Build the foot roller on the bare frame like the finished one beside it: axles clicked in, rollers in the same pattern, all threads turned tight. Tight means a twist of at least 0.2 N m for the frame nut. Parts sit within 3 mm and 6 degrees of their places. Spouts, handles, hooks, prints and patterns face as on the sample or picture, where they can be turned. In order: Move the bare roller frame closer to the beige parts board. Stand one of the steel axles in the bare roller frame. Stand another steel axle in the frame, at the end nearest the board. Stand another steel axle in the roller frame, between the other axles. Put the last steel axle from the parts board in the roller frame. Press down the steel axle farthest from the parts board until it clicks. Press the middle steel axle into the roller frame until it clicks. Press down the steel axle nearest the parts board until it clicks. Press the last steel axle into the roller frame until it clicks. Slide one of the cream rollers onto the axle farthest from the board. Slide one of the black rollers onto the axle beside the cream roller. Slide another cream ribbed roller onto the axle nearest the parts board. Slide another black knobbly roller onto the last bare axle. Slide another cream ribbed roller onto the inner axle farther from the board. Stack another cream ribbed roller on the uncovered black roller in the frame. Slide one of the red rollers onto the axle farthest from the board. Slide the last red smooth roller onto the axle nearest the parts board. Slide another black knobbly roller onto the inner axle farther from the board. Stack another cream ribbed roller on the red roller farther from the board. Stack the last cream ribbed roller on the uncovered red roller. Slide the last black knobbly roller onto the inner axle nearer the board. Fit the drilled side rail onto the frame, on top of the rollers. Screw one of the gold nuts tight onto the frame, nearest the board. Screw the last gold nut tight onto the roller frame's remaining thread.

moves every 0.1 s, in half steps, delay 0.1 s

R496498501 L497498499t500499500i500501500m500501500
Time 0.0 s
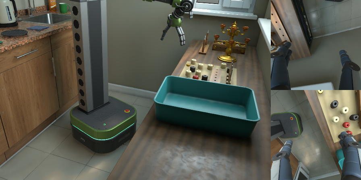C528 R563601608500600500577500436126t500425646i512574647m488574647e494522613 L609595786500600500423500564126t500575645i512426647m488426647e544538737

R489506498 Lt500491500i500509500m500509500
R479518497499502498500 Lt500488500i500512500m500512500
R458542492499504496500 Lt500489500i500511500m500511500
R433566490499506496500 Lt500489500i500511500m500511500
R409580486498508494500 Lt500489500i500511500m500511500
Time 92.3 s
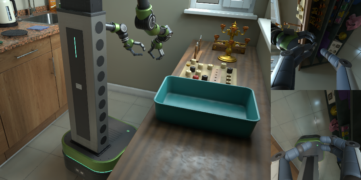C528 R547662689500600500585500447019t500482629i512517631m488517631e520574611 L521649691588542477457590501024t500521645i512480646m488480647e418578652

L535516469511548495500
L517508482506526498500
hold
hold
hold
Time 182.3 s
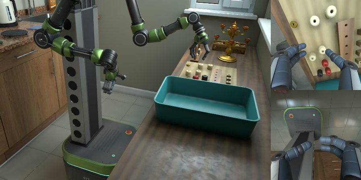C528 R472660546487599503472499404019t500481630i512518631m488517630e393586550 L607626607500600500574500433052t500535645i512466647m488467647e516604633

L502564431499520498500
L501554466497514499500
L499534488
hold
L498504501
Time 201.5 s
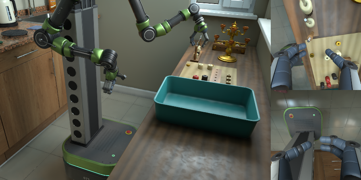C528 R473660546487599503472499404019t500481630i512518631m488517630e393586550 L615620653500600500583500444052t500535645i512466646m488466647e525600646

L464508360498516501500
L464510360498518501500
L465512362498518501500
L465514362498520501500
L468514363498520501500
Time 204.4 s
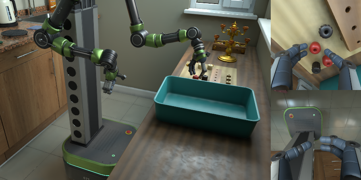C528 R473660546487599503472499404019t500481630i512518631m488517630e393586550 L599643576500600500551500414044t500531645i512470646m488470647e513604626

Lt500495500i500505500m500506500
Lt500495500i500505500m500506500
Lt500495500i500505500m500506500
Lt500495500i500505500m500506500
L498496501t500501500i500505500m500501499
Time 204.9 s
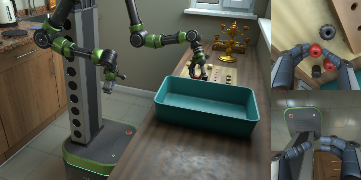C528 R473660546487599503472499404019t500481630i512518631m488517630e393586550 L599646576500600500551500414030t500524645i512477646m488477647e513604627

L499484503500498500500t500497499i500501500m500503499
L500466507500496500500t500492497i500504498m500507497
L506438527500492500500t500486495i500507497m500510497
L511420553500490500500t500486496i500509497m500511497
L518414584500488500500
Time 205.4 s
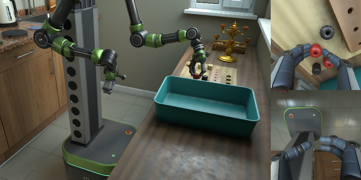C528 R473660546487599503472499404019t500481630i512518631m488517630e393586550 L599641577500600499552500415027t500523645i512479646m488479646e513604627

L521420604500490500500m500511497
L524432619500490500500
L526442625501492502500
L528450628503492501500
L528454628503494501500
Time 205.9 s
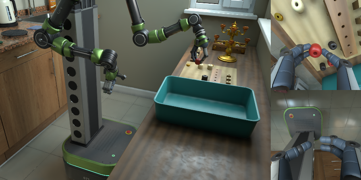C528 R473660546487599503472499404019t500481630i512518631m488517630e393586550 L605625598500600499559499419027t500522645i512479646m488478647e517604631

L529458630502494499500
L528462631500494500500
L529464632
L529466632501496502500
L529468632502496499500
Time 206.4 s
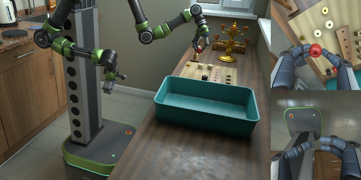C528 R473660546488599503472499404019t500481630i512518631m488517630e393586550 L612617626500600499562499422027t500522645i512479646m488478647e524601638

L529470632502494499500
L527472634
L529472632500494500500
L530474634
L530476634500494500500
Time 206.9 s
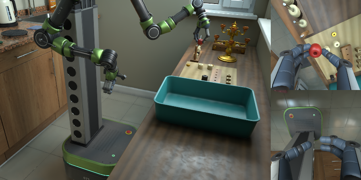C528 R473660546487599503472499404019t500481630i512518631m488517630e393586550 L619611654500600499565499424027t500522645i512479646m488478647e534596649

L528478635503494501500
L527482634502494499500
L527486634502492499500
L527494634502492499500
L528506628502490499500
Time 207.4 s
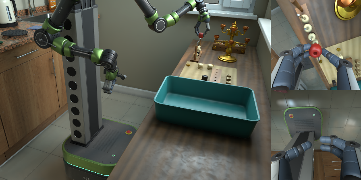C528 R473660546487599503472499404019t500481630i512518631m488517630e393586550 L626607683500600499568499427027t500522645i512479646m488478647e543587663

L526520618502488499500
L516530585500488500500
L507534550502490499500
L501524519
hold
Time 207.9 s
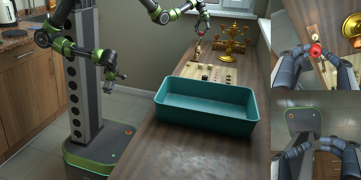C528 R473660546487599503472499404019t500481630i512518631m488517630e393586550 L631612705500600499574500432027t500522645i512479646m488478647e548578673

hold
L499498498
hold
hold
hold
hold
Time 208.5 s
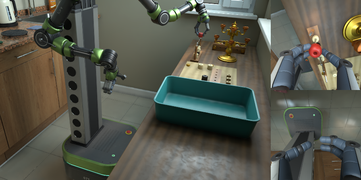C528 R473660546487599503472499404019t500481630i512518631m488517630e393586550 L632613706500600500574500433027t500522645i512479646m488478647e547579673

L498496497
hold
L498496497
L496496498
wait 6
L497504499
L497510502
L497520502t500489497i500510497
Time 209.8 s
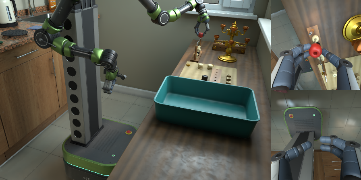C528 R473660546487599503472499404019t500481630i512518631m488517630e393586550 L631613706500600500574500433027t500522645i512479646m488478647e547579673

L498526501
L497540499
L496556498
L496576498
L496586498
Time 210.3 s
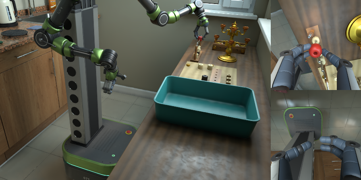C528 R473660546487599503472499404019t500481630i512518631m488517630e393586550 L631622706500600500574500433027t500522645i512479646m488479647e546580673

L499576498
L499554498
L499528498
hold
hold
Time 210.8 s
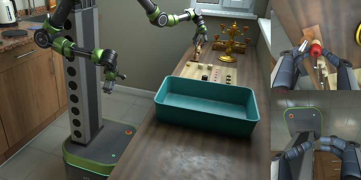C528 R473660546487599503472499404019t500481630i512518631m488517630e393586550 L631635706500600500574500433027t500522645i512479646m488479647e545582672

L497498499
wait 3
L497496499t500494498i500505498m500505498
L499492498t500499500i500501500m500501500
Lt500502500i500498500m500499500
L499488498t500503500i500497500m500497500
L497480499t500504500i500496500m500496500
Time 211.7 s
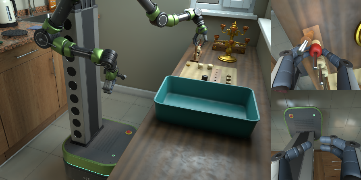C528 R473660546487599503472499404019t500481630i512518631m488517630e393586550 L631635706500600500574500433030t500524645i512478646m488477647e545582672

L496464498t500507500i500492500m500492500
L495434489t500509500i500490500m500490500
L492402477
L488386453500502500500
L479388430498506501500t500502500
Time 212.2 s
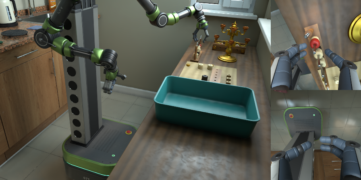C528 R473660546487599503472499404019t500481630i512518631m488517630e393586550 L631623704501600500574500433050t500534645i512467646m488467647e545582671

L472408401498516501500
L468430384498524501500
L464456370499528503500
L462474364501526502500
L461490360500524500500
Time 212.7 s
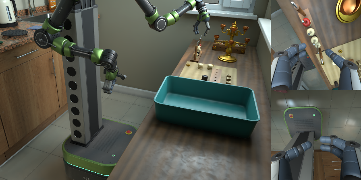C528 R473660546487599503472499404019t500481630i512518631m488517630e393586550 L625607682500600500565500424052t500535645i512466646m488466647e543587664

L461500360498522501500
L461508360498520501500
L462514361498520501500
L462518361498518501500
L464520363498518501500
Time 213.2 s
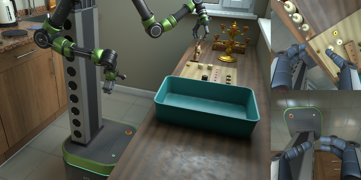C528 R473660546487599503472499404019t500481630i512518631m488517630e393586550 L616608653500600500552500415052t500535645i512466646m488466647e536595650

L464520363498518501500
L464522363500518500500
L464522363500520500500
L464524363500520500500
L466524364497522499500
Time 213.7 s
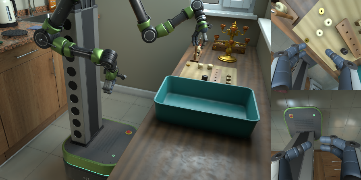C528 R473660546487599503472499404019t500481630i512518631m488517630e393586550 L609612624500600501540501408052t500535645i512466646m488466647e528600639

L466528364498522501500
L467530365498524501500
L467532365498524501500
L469534364497526499500
L472536365499526498500
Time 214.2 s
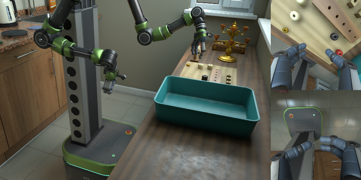C528 R473660546487599503472499404019t500481630i512518631m488517630e393586550 L601619595499600500524501403052t500535645i512466646m488466647e523602630

L475542365499524498500
L477546369499522498500
L478556377498522501500
L481564392498522501500
L486564425
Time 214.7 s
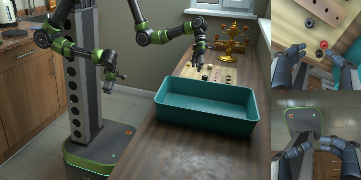C528 R473660546487599503472499404019t500481630i512518631m488517630e393586550 L596629567499600501506501400052t500535645i512466646m488466647e522601621

L491552458
L494532484
L496516498
hold
hold
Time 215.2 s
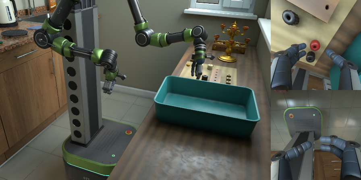C528 R472660546487599503472499404019t500481630i512518631m488517630e393586550 L594638559499600500501500400052t500535645i512466646m488466647e522600619

hold
hold
hold
L499498503
hold
hold
L499498503
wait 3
L498520501499502498500t500495500i500505500m500505500
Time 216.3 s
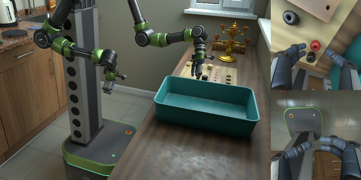C528 R473660546487599503472499404019t500481630i512518631m488517630e393586550 L594638559499600500501500400052t500535645i512466646m488466647e521600619

L497540499
L497550499t500495500m500505500
L497538499t500495500i500505500m500506500
L498522501t500495500i500505500m500506500
Lt500495500i500505500m500506500
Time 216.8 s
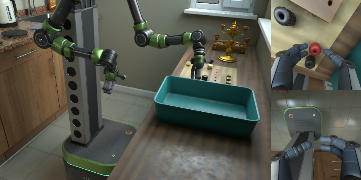C528 R473660546487599503472499404019t500481630i512518631m488517630e393586550 L594645559500600500501500400041t500529645i512471646m488471647e520601619

L498502501t500495500i500505500m500506500
Lt500495500i500505500m500506500
Lt500495500i500505500m500506500
L498498501t500501500i500505500m500501499
L498490501502498499500t500497499i500501500m500503499
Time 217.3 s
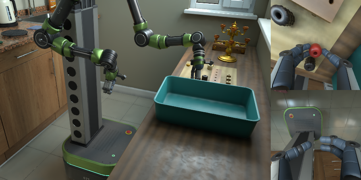C528 R472660546487599503472499404019t500481630i512518631m488517630e393586550 L594646559500600499501499400029t500523646i512478647m488478647e520601620

L499480506502494499500t500491497i500504498m500507497
L503462527500484500500t500486495i500507497m500510497
L510448554500474500500t500490497i500506498m500508498
L516440585500468500500
L521438606500470500500m500509498
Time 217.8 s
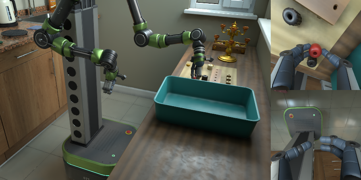C528 R473660545487599503472500404019t500481630i512518631m488517630e393586550 L595641563500600500508500400027t500522645i512479646m488479647e519602621

L524442621500474500500i500507498
L524446629500478500500t500489497i500508498m500511497
L524448629500480500500t500488496i500509497
L524450629502482499500m500512496
L524452629503484501500
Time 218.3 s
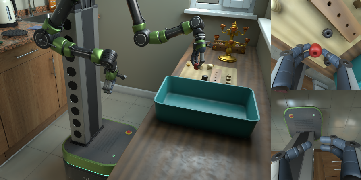C528 R473660546487599503472500404019t500481630i512518631m488517630e393586550 L601629587500600499527499404026t500522645i512479646m488479647e518603628

L525454630503484501500
L525454630501486502500
L525454630500486500500
L526456632500486500500
L525458630502484499500
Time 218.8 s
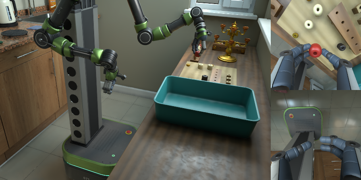C528 R473660546487599503472499404019t500481630i512518631m488517630e393586550 L607619615500600499538499408026t500522645i512479646m488479647e523602635

L526460632503484501500
L525462630503484501500
L524464633500482500500
L524468633500480500500
L525474635500476500500
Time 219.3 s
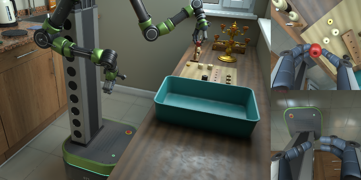C528 R473660546487599503472499404019t500481630i512518631m488517630e393586550 L613611643500600500549500413026t500522645i512479646m488479647e531598645

L524482633502472499500
L522500623502468499500
L518516606502464499500
L512528572503468501500
L507526539502476499500
